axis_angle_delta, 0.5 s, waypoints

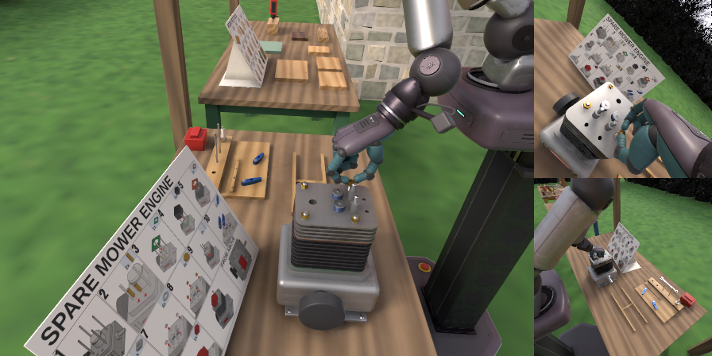R 396 242 229, 0 0 -100, 98 18 0, 2, tips 17 34 107, 18 57 108, 6 45 63, -10 43 56, -22 41 51. Base. Camera 532 787 628, 3 -81 -59, -100 -6 3

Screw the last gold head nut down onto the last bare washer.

position: 0.0 0.0 -1.0; rotation: 0.54 -0.84 0.07 0.3; gripper: 0.0; thumb: 0.0 0.7 -0.3; index: 0.1 -0.7 -0.3; middle: 0.0 0.0 0.0; ring: 0.0 0.0 0.0; little: 0.0 0.0 0.0
base: 0.0 0.0 0.0
